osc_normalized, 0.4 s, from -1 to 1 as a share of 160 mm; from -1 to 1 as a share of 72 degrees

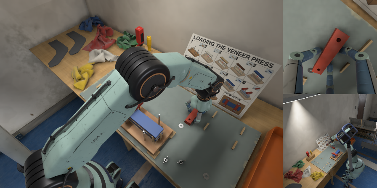R 544 -194 38, 0 0 -100, -5 -100 0, 56, tips 0 -36 147, 31 18 147, -31 18 147. Base. Camera 91 -270 741, 43 43 -79, 64 -76 -7

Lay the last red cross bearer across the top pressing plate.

[0.000, 0.000, 0.000, 0.000, 0.000, 0.000, 0.28, 0.000, 0.056, 0.011, 0.000, 0.000, 0.000, 0.000, 0.000, 0.000, 0.000, 0.000, 0.000]
